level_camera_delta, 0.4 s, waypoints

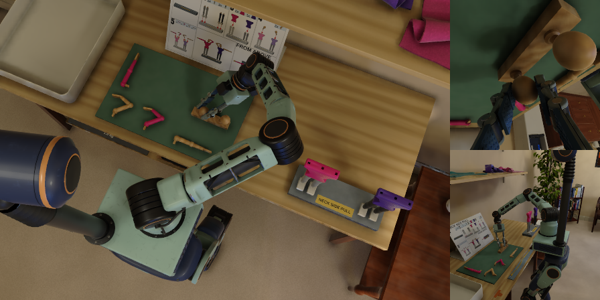R -67 1409 536, -62 75 -22, 36 2 -93, 30. Base. Camera 1481, 0 96 27, 100 0 0

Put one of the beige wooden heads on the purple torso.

R519448491501515499470 B500500500
